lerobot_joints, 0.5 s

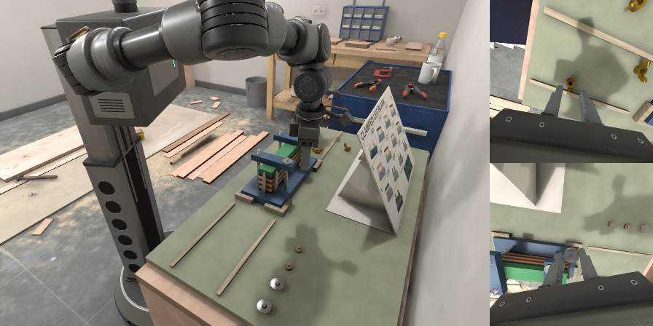R joints 109 22 -117 93 -70 16 -17, 562 -199 196, 0 0 -100, -5 -100 0, 29. L joints 96 25 -126 70 -60 15 -59, 621 305 79, 0 0 -100, -30 -96 -1, 32. Torso joints 780. Base. Camera 498 -843 600, -12 83 -54, 99 13 -2
{"right_j1.pos": 108.7, "right_j2.pos": 22.1, "right_j3.pos": -116.7, "right_j4.pos": 93.1, "right_j5.pos": -69.7, "right_j6.pos": 15.9, "right_j7.pos": -17.1, "right_grip.pos": 26, "left_j1.pos": 96.0, "left_j2.pos": 25.1, "left_j3.pos": -125.5, "left_j4.pos": 70.4, "left_j5.pos": -60.2, "left_j6.pos": 15.4, "left_j7.pos": -59.4, "left_grip.pos": 29, "t1.pos": 779.8, "forward.pos": 0.0, "left.pos": 0.0, "turn_left.pos": 0.0}

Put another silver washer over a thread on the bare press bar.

{"right_j1.pos": 111.5, "right_j2.pos": 2.7, "right_j3.pos": -115.7, "right_j4.pos": 81.2, "right_j5.pos": -68.9, "right_j6.pos": 25.0, "right_j7.pos": -29.7, "right_grip.pos": 1, "left_j1.pos": 96.1, "left_j2.pos": 25.1, "left_j3.pos": -125.5, "left_j4.pos": 70.4, "left_j5.pos": -60.3, "left_j6.pos": 15.5, "left_j7.pos": -59.4, "left_grip.pos": 29, "t1.pos": 778.9, "forward.pos": 0.0, "left.pos": 0.0, "turn_left.pos": 0.0}
